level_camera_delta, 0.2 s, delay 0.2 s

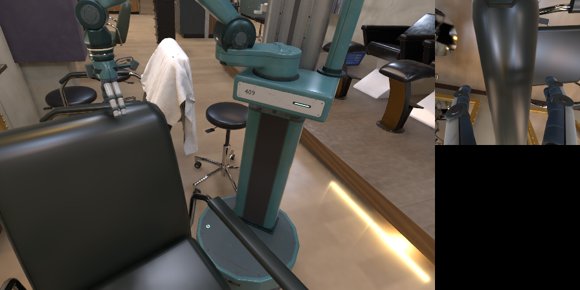R -274 322 643, 5 100 -7, 59 -8 -80, 106, tips 0 -63 122, 10 62 123, -10 62 123. Camera 1329, 4 56 83, 100 -6 0

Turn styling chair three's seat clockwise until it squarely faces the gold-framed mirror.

R502542497
